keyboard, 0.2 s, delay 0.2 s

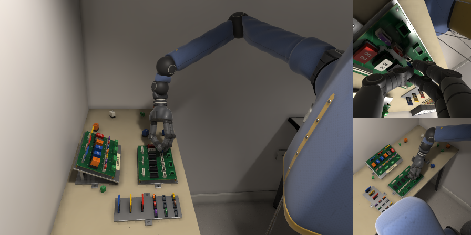R -17 677 986, 9 82 -56, 83 -38 -42, 0, tips 0 -8 175, 15 9 178, -15 5 176. Base. Camera 748, 3 47 88, 100 -7 0

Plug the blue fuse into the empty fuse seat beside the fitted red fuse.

> d1 f7 w1
